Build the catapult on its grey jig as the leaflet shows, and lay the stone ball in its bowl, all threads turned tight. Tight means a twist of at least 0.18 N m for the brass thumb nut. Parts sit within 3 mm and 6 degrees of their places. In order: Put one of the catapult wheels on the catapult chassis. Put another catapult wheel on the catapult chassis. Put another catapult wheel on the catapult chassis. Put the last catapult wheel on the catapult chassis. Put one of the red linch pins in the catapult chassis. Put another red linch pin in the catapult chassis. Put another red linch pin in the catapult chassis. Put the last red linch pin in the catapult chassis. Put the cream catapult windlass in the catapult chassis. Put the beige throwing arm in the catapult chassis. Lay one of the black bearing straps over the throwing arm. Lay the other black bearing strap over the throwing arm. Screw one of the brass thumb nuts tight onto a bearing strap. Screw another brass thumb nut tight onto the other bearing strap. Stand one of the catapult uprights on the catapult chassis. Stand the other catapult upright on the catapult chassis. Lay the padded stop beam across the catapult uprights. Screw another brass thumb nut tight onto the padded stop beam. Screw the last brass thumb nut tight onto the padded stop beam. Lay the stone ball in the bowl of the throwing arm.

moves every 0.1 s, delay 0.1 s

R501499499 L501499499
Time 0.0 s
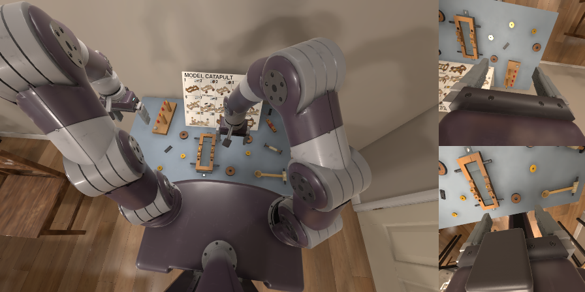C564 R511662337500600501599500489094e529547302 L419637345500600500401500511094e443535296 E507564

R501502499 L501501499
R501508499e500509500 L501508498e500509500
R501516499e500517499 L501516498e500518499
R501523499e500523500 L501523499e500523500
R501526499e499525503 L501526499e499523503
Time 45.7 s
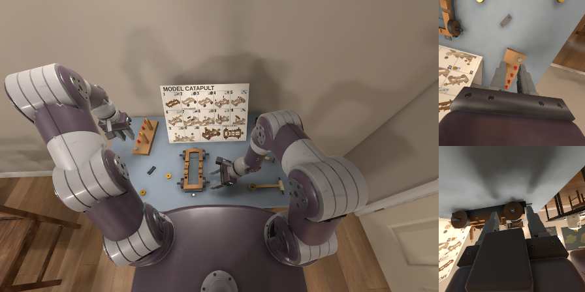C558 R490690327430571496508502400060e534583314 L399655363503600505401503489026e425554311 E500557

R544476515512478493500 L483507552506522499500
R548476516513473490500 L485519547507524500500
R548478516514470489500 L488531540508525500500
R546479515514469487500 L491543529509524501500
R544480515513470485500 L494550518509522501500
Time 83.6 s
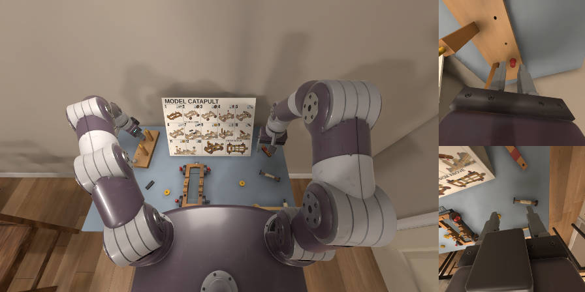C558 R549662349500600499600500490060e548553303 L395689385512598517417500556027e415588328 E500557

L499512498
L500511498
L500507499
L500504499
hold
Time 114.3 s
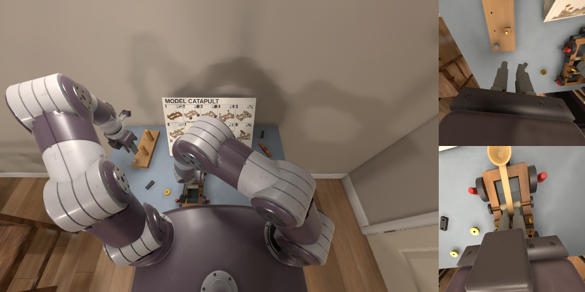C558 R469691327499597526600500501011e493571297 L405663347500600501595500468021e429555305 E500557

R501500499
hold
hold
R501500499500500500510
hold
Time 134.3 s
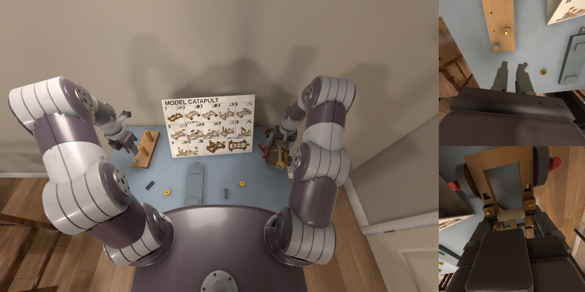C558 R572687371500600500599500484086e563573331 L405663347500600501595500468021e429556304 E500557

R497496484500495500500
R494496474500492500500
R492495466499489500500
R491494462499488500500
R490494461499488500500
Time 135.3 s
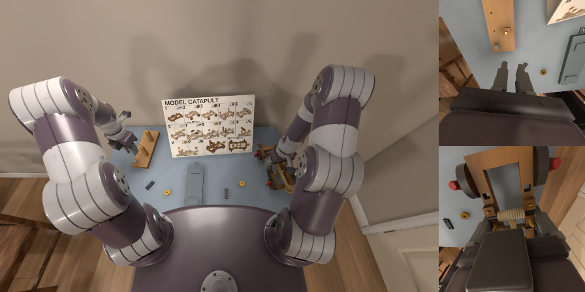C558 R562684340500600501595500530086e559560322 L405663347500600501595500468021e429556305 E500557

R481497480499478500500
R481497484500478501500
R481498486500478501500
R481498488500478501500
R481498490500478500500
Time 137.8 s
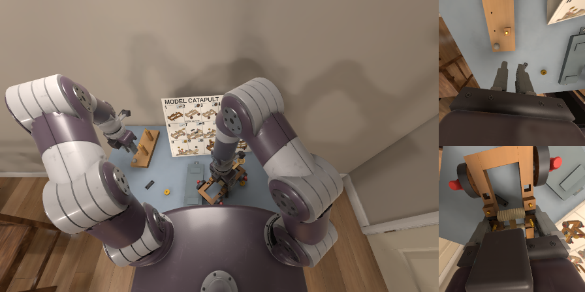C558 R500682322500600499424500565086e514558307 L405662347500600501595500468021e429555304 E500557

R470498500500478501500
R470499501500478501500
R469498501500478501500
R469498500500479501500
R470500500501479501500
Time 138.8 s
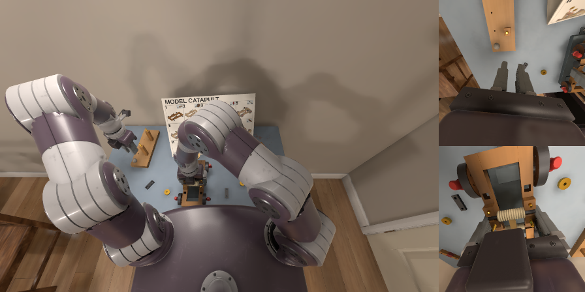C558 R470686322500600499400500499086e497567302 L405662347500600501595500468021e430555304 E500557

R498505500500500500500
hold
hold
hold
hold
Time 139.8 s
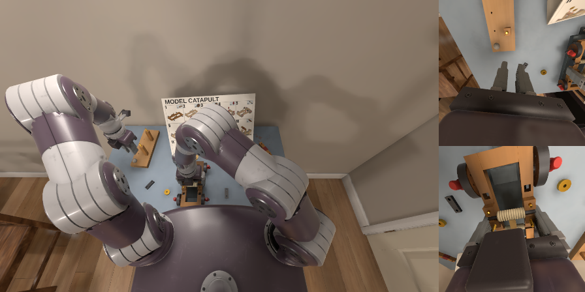C558 R469689322500600499400500499086e495570303 L405662347500600501595500468021e429555304 E500557

R502507499501500500500
R502507499501500500500
hold
R501499499501500501500
hold
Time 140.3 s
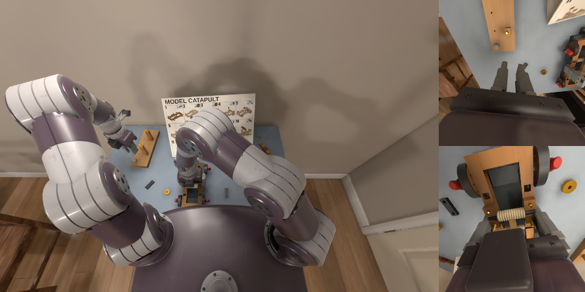C558 R469692322499600501400499499086e494572303 L405662347500600501595500468021e430555304 E500557

hold
R501499500
R501501500
R501502500
R501502499
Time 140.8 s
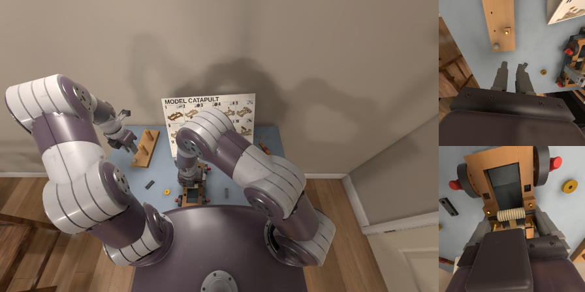C558 R469693322499600501400499499086e494573304 L405662347500600501595500468021e429555304 E500557

R501501499
R500501499
R500501499
R501501499
hold
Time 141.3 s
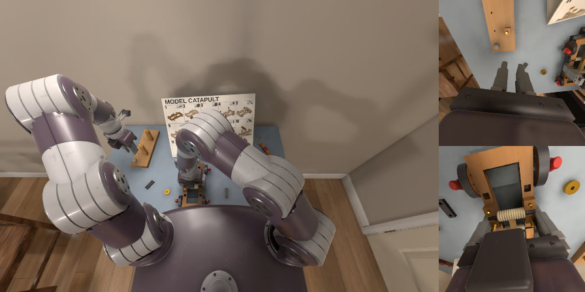C558 R469695322499600501400499499086e493574304 L405662347500600501595500468021e429555304 E500557

hold
hold
hold
hold
R501500499501499500510
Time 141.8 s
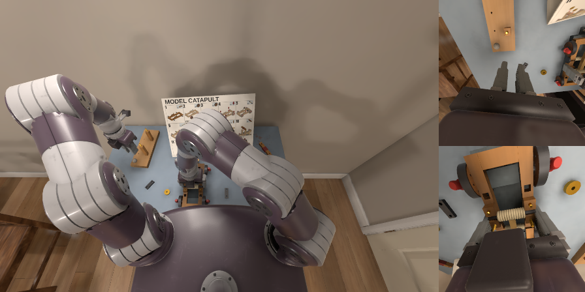C558 R469695322499600501400499499086e493574304 L405662347500600501595500468021e429555304 E500557

hold
hold
R501499499500500500500
hold
hold
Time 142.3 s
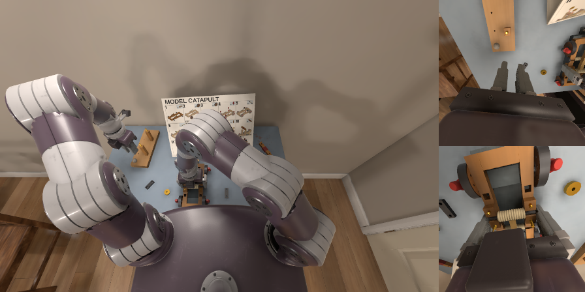C558 R469695322499600501400499498094e493575304 L405662347500600501595500468021e429555304 E500557

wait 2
R501495500
R501490499
R501486499
R501483499
R501480499
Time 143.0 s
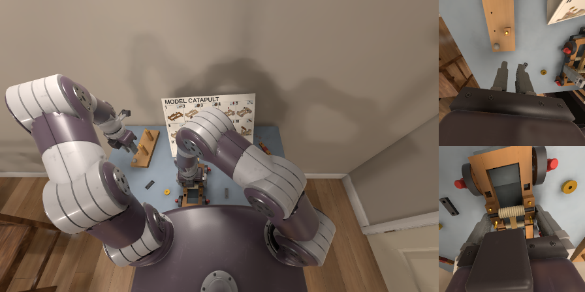C558 R469692322499600501400499498094e494572303 L405662347500600501595500468021e429555304 E500557

R501478499
R501476499
R501473499
R501470499
R501467499
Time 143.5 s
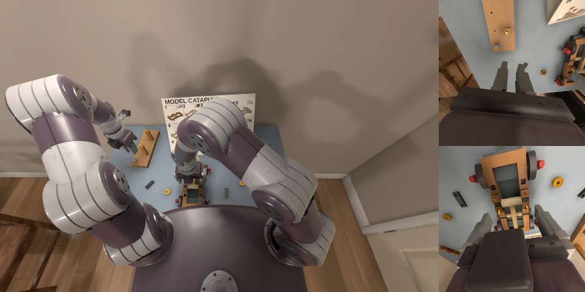C558 R469680322499600501400499498094e499563300 L405662347500600501595500468021e429555304 E500557

R500465499
R500466499499500499500
R501474498
R501484499
R501492499
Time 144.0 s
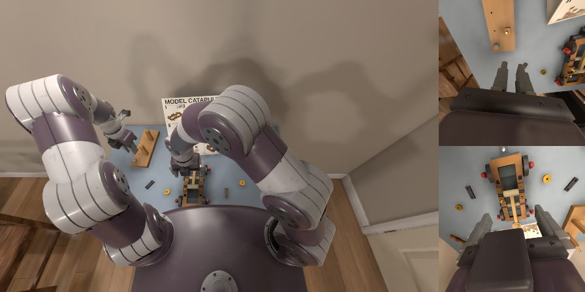C558 R469663322499600501400499498094e505552295 L405662347500600501595500468021e429555305 E500557

hold
hold
hold
B498504500
B491514500
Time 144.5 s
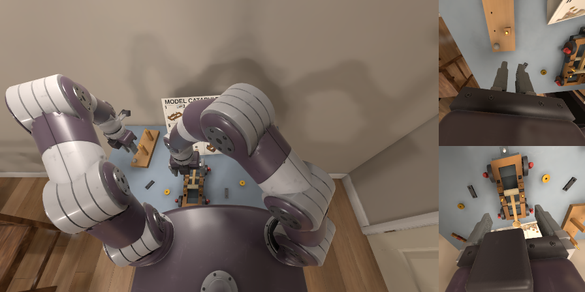C558 R469661322500600500400500498094e506551294 L405662347500600501595500468021e429555304 E500557

B482526500
B477532501
B478530501
B485521501
hold
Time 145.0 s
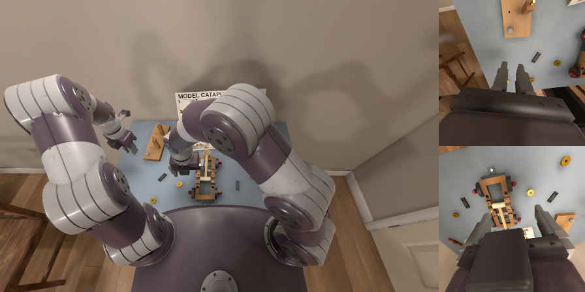C558 R470661322500600501400500498094e509551296 L406662348501600501595500468021e433554307 E500557

R508500505499501501500
hold
R500500500
hold
hold
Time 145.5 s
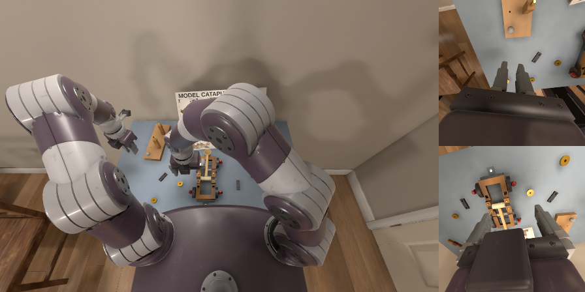C558 R469661322500600500400500499094e506551294 L405662347500600501595500468021e429555304 E500557

hold
hold
hold
hold
R505501499500504500467
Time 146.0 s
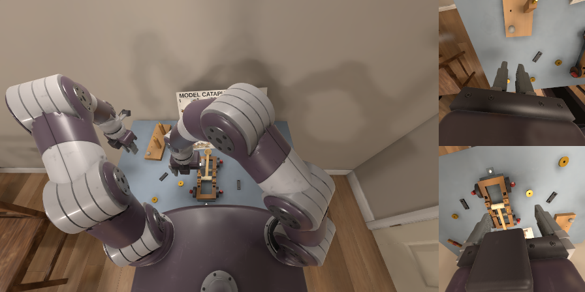C558 R469661322500600500400500499094e506551294 L405662347500600501595500468021e429555304 E500557

R511505499500509500500
R521509500500517500500
R530514501500525500500
R537517502501531500500
R541519501501534500500
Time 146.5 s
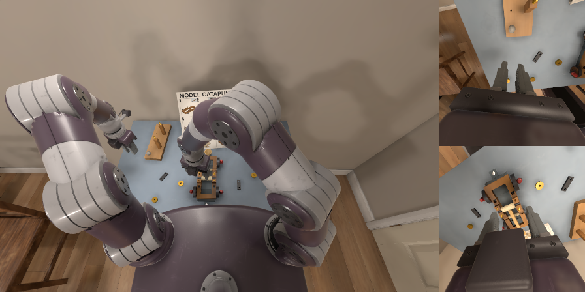C558 R479666323499600500404500529061e509551296 L405662347500600501595500468021e429555305 E500557

R542520501500536499500
R542520501500536499500
R542520501500536499500
R543520501501537499500
R543520502501537499500
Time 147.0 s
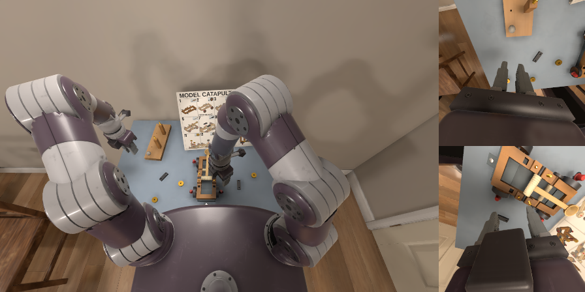C558 R502678324500600500444500583061e515554304 L405662347500600501595500468021e429555304 E500557

R542520501500535500500
R537523501500531500500
R531525500500526499500
R518522500501515499500
R507517499501505500500e501517508 Le500499500
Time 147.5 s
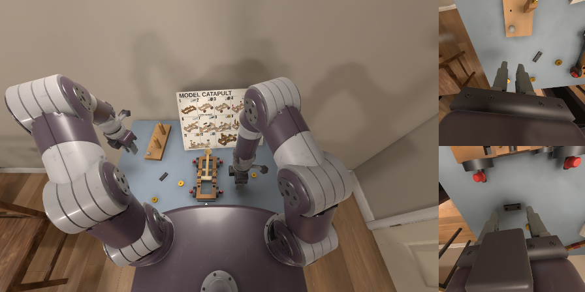C558 R520690325500600499497501600061e524563315 L405662347500600501595500468021e429555304 E500557

R502510498
R501503498500500500500
hold
hold
R501504499 Le498496505
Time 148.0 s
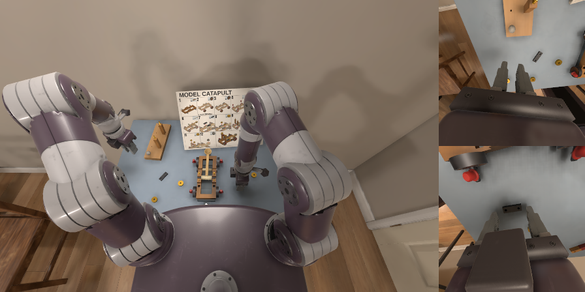C558 R521693325500600500499500600061e525566317 L405661347500600501595500468021e429554305 E500557

R501509499e501510498 Le498495505
R502513499
R502514499501501501500
R501511499
R501509498
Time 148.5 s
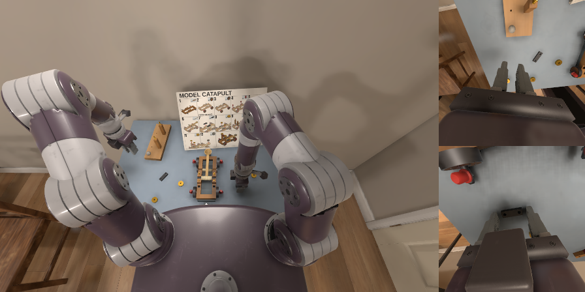C558 R521700325500600501500499600061e525572317 L405662347500600501595500468021e428553306 E500557

R501504499
Re503502495
Re502501495
Re502501496
R500500499500500500460
R500500499500500500460
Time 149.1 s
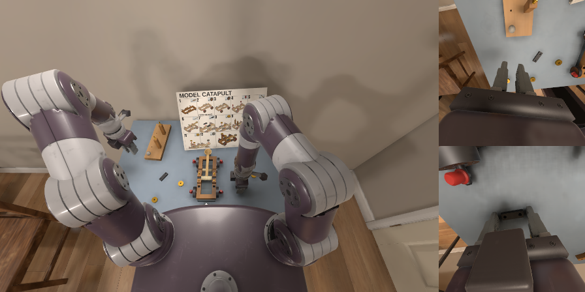C558 R521701325500600501500499600061e525575317 L405662347500600501595500468021e428553306 E500557

R501499500500500500460
R501499500500500500490
R501499499500500500490
R501499499500500500490
hold
R500500499
hold
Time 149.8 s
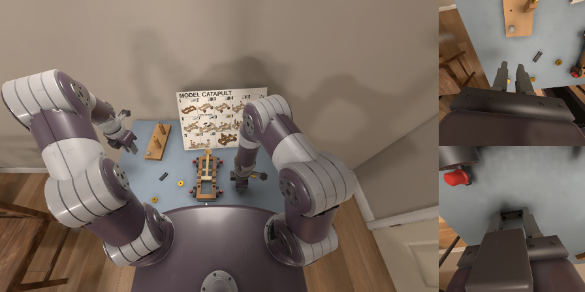C558 R521701325500600500500500600045e525575317 L405662347500600501595500468021e428553306 E500557

hold
R501499499
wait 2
R501494499e499494504 Le500501500
R500488499
R498481500
R493473500
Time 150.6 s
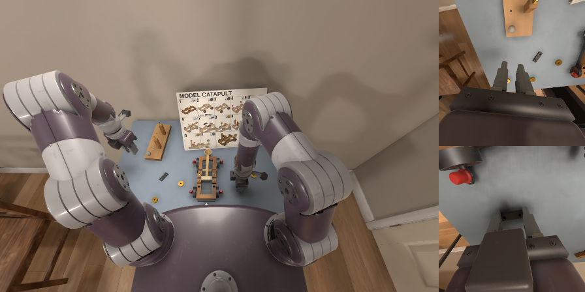C558 R521699325500600501500499600045e525573317 L405662347500600501595500468021e428554305 E500557

R481463501
R469457502
R456462503499499500500
R447471504
R441484504
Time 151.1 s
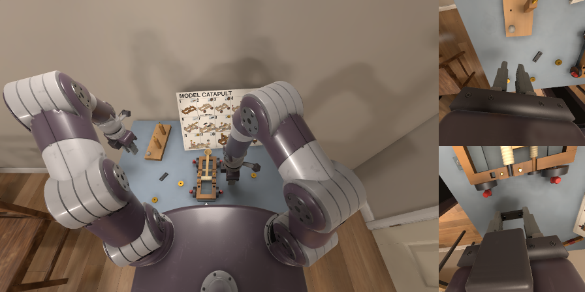C558 R508681327500600501500499600045e521558306 L405662347500600501595500468021e428554306 E500557

R438495504
R442502504
R451505503
R471510501
R490513500
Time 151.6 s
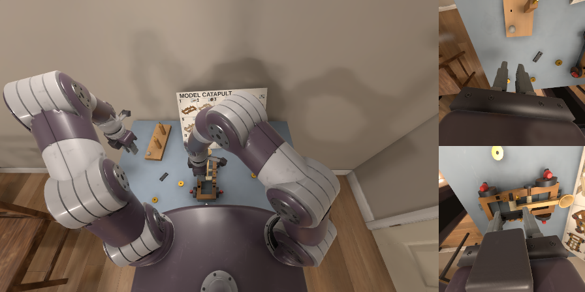C558 R478678329501600500499500600045e506562302 L405662347500600501595500468021e429554305 E500557

R499509499
hold
hold
hold
R501503500
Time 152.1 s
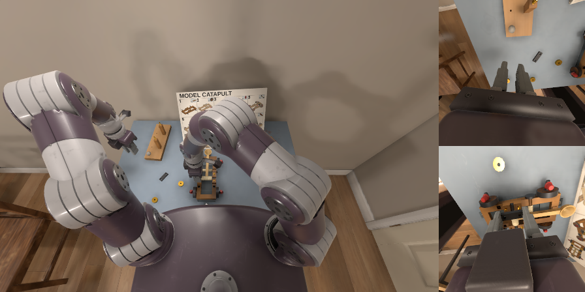C558 R475681329500600500499500600045e503566303 L405662347500600501595500468021e429554306 E500557

R501506501500499499500
R501506500
R501504499
R501503499
R501504499
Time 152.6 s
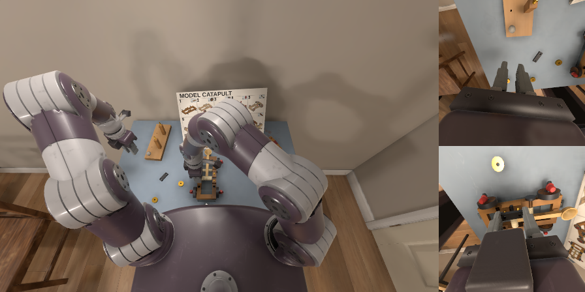C558 R475684329501600500498500600045e502568304 L405662347500600501595500468021e429554305 E500557

R501506499
R501507499
R501507499
R501507499
R501504500
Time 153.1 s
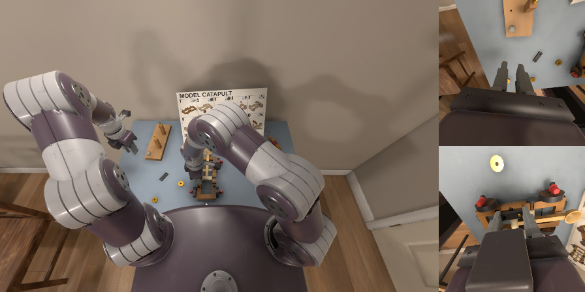C558 R476688329501600500498500600045e501570305 L405662347500600501595500468021e429554306 E500557

hold
hold
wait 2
R501500499500500500510
R501500499500500500508
hold
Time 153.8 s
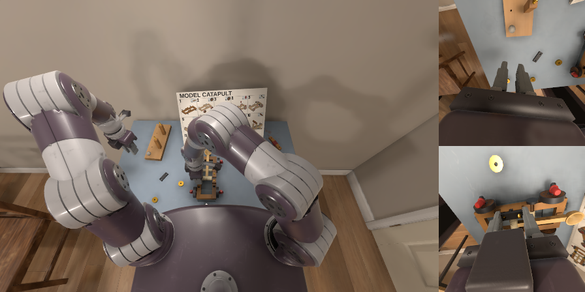C558 R475689329501600500498500600047e501571306 L405662347500600501595500468021e429554306 E500557

hold
hold
hold
R501494499 L503501498500504500540
R501489499 L505503497500509500500
R500485499 L510507495500517500500
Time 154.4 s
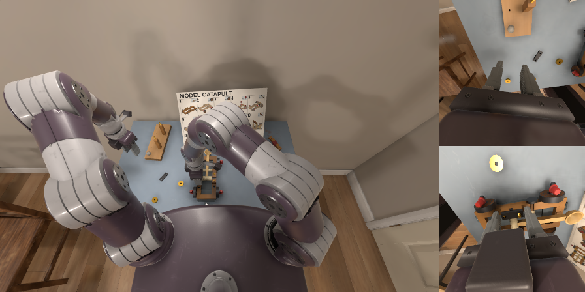C558 R476688329501600500498500600053e501571306 L406663347500600500593500464053e429554306 E500557

R502483499500501500500 L513511493500525500500
R509482501500503500500 L516514491500531500500
R519482503500506500500 L518516491501534500500
R534485506500511500500 L519516491501535500500
R548487509500516500500 L519516490500536500500
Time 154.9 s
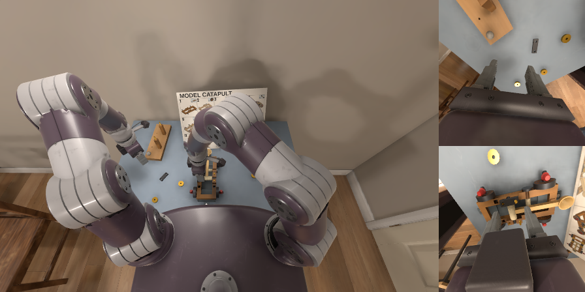C558 R481679330500600500505500600053e506564304 L414671344500600500562500422061e431556307 E500557

R555488510500518500500 L518516490500536500500
R556489510500518499500 L518516490500535500500
R556489510500519499500 L518516490501535500500
R557488511501519499500 L518517490500536500500
R557488510501519499500 L518516490500536500500
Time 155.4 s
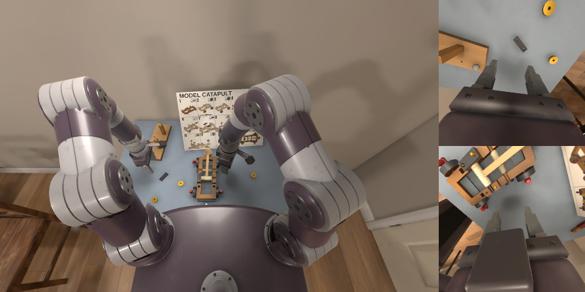C558 R513672337499600500541500591053e527554306 L424681338500600500493500400061e434560311 E500557

R557488510500519499500 L518517490500535500500
R557488511500519499500 L516519491500532499500
R558488511500519499500 L514521493500527499500
R557488511500518499500 L509519495500516500500
R556489511500518499500 L503515497501507500500
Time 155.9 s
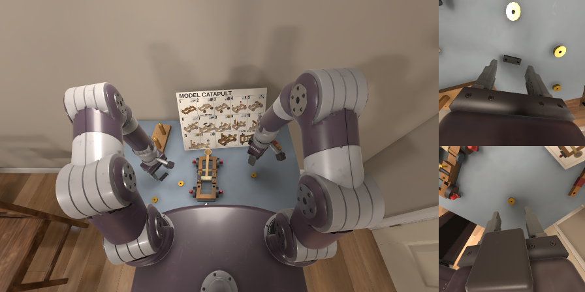C558 R540666343499600500567501574053e542550306 L431691335500600499445500417061e437566315 E500557

R551490510500517498500 L501509498
R543491508500515498500
R531493506500510499500
R519496503500506499500
R509498502
